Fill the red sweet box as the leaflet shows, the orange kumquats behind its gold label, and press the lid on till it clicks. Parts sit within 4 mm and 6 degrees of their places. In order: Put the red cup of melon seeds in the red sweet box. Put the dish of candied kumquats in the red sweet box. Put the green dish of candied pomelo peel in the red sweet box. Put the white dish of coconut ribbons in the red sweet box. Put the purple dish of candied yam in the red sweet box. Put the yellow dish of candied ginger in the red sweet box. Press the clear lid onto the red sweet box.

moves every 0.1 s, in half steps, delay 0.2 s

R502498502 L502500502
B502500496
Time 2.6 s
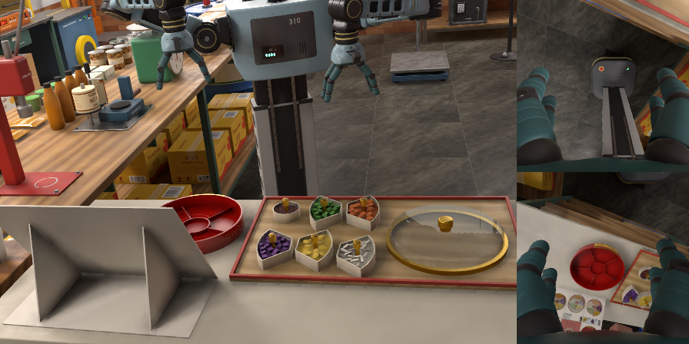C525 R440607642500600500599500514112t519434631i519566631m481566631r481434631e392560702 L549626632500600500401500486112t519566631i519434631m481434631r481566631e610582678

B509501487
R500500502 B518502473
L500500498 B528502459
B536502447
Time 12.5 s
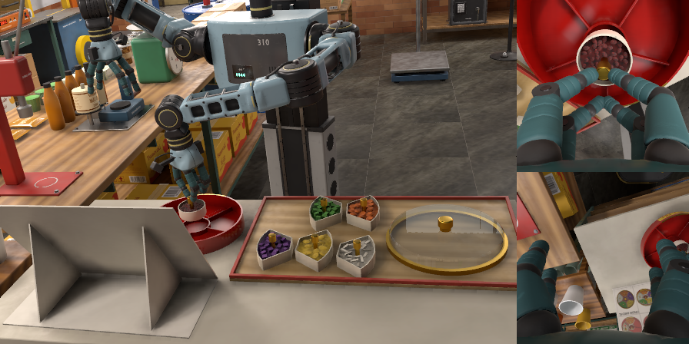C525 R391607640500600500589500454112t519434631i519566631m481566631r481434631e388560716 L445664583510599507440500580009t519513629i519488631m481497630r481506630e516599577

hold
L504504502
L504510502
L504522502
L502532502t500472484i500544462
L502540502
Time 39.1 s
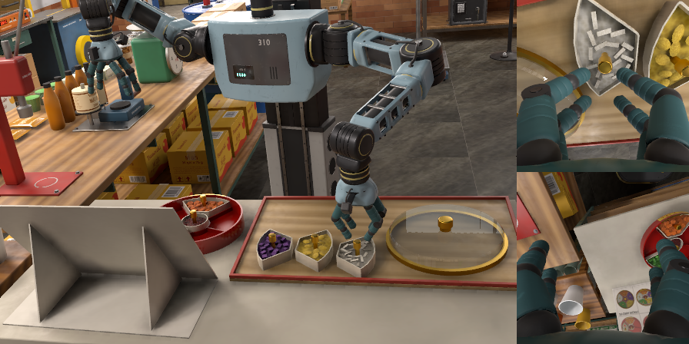C525 R392607640500600500589500454112t519434631i519566631m481566631r481434631e388560716 L539671531504599511408500538027t519522631i519479631m481478631r481521631e585596581

hold
hold
L500508502t500496500i500504501m500505500r500495500
L500518500
L500524500t500496500i500504500m500505500r500495500
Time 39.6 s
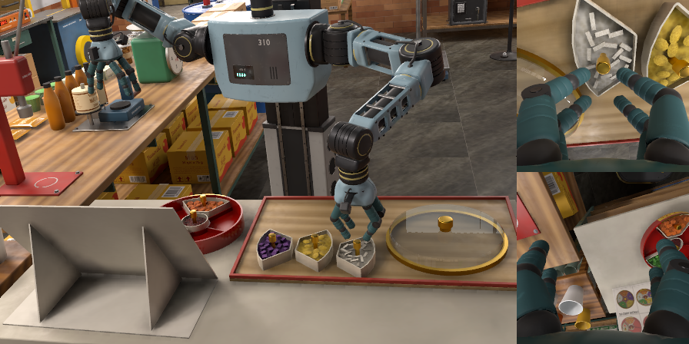C525 R392607640500600500589500454112t519434631i519566631m481566631r481434631e388560716 L538670531504599511408500538027t519522631i519479631m481478631r481521631e585596581

L502522500t500496500i500505500m500505500r500494500
L502514502t500496500i500506500m500505500r500495500
Lt500496500m500505500r500495500
L500502502t500501500i500502500m500505500r500494500
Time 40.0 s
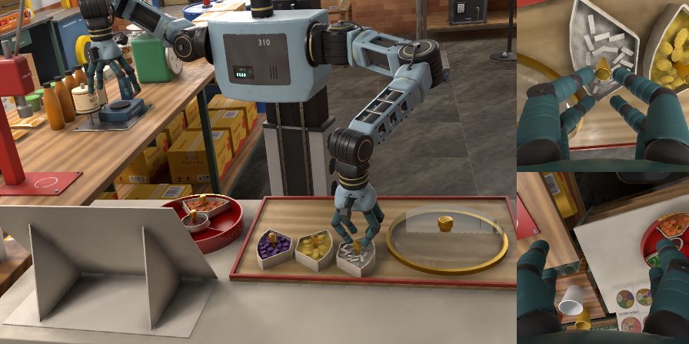C525 R392607640500600500589500454112t519434631i519566631m481566631r481434631e388560716 L538674531505599512408500538018t519517631i519483631m481484631r481516631e584597580

Lt500501500i500500499m500505500r500495500
Lm500505500r500494500
Lm500505500r500494500
Lm500505500
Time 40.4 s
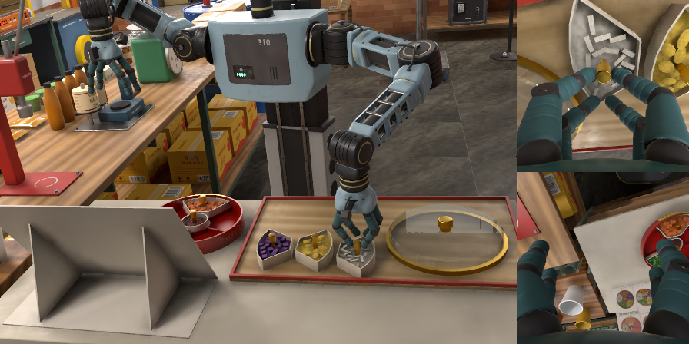C525 R392607640500600500589500454112t519434631i519566631m481566631r481434631e388560716 L538675531504599511408500538015t519517631i519485632m481489631r481510631e584598580

Lt500488495i500518492m500517491r500483490
Lt500476488i500535480m500532477r500468476
Lt500469481i500544466m500541462r500459461
L500492502
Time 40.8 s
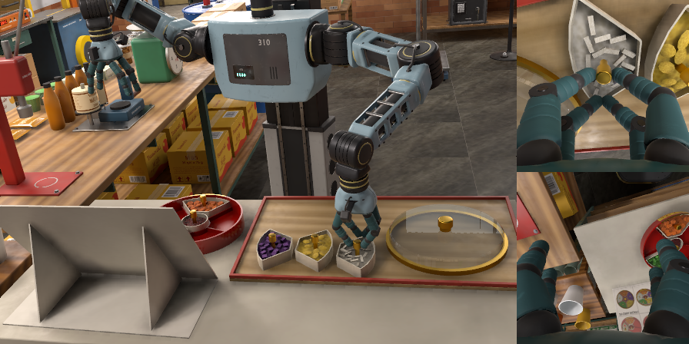C525 R392607640500600500589500454112t519434631i519566631m481566631r481434631e388560716 L538675530504599511408500538013t519516631i519486630m481493631r481506632e584598580

L500486502
L502472502
L502462502
L502454502
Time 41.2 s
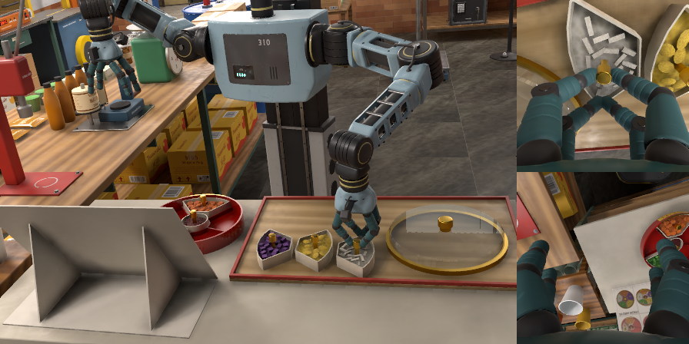C525 R392607640500600500589500454112t519434631i519566631m481566631r481434631e388560716 L538674530504599511408500539009t519514629i519488630m481495630r481504630e584598580

L500456504
L498468502
hold
L500494502
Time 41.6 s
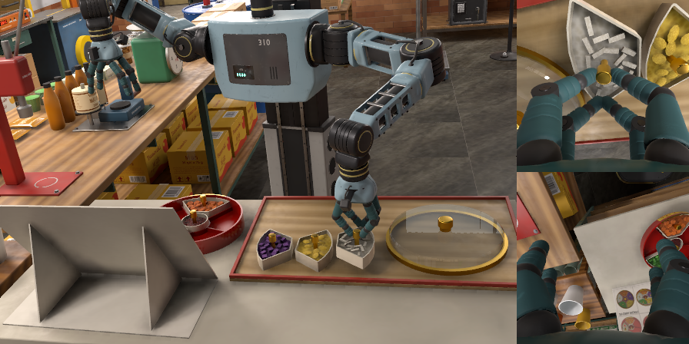C525 R392607640500600500589500454112t519434631i519566631m481566631r481434631e388560716 L539668531504599511408500538009t519514629i519488630m481495630r481504630e585596581

hold
hold
L502490502
L500482502
